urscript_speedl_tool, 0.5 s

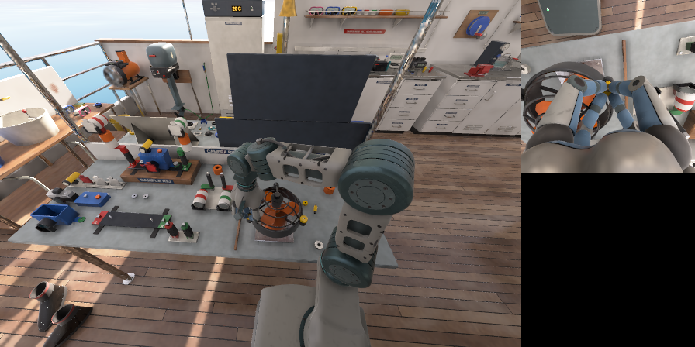R -43 556 350, -1 100 1, -55 -1 84, 12, tips 0 -16 157, 15 0 157, 0 14 157, -16 0 157. Base. Head 9 45. Camera 737, 0 71 71, 100 0 0

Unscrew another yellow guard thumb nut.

speedl(in_tool([0.000, -0.001, 0.000, 0.01, 0.00, -2.22]), a=5)
rq_move(230)
set_thumb([0.000, 0.002, 0.000])
set_index([0.002, 0.000, 0.001])
set_middle([0.000, 0.004, 0.002])
set_ring([0.000, 0.000, 0.000])
set_base([0.000, 0.000, 0.000])
set_head([0.00, 0.00])
